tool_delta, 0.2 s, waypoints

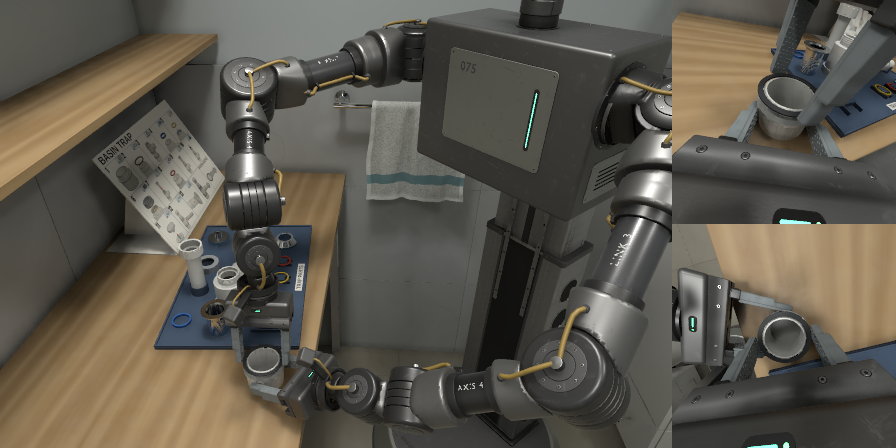R -142 664 600, -2 98 -20, -100 0 8, 72. L -132 708 594, -81 32 49, 51 0 86, 65. Base. Camera 729, -1 54 84, 100 2 0

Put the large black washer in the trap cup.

R499500506500500500495 L500500500500500500490 B500500500
